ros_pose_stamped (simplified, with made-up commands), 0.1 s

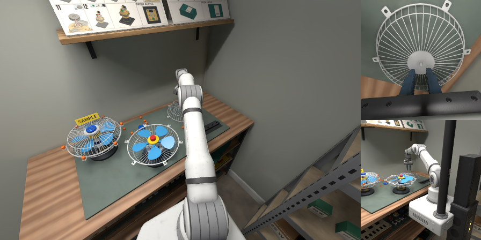R 756 -322 118, 10 -15 -98, 83 56 0, 22. Base. Camera -3 111 707, 66 -35 -67, -47 -88 0
pose: {position: {x: 0.7556, y: -0.3216, z: 0.1177}, orientation: {x: 0.467, y: 0.880, z: -0.042, w: 0.077}}
gripper: {position: 0.0220}
base: {forward: 0.0000, left: 0.0000, turn_left: 0.000}

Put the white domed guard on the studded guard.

pose: {position: {x: 0.7584, y: -0.3252, z: 0.0963}, orientation: {x: 0.467, y: 0.880, z: -0.042, w: 0.077}}
base: {forward: 0.0001, left: 0.0000, turn_left: 0.000}
